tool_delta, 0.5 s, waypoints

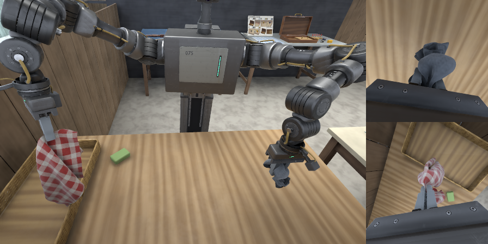R -356 342 374, -3 98 -18, -72 11 68, 3. L 354 536 416, 0 100 0, -100 0 -9, 20. Base. Camera 683, 2 61 79, 100 -3 0

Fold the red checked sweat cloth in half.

R396440490498490423503 L500500500500500500491 B500500500
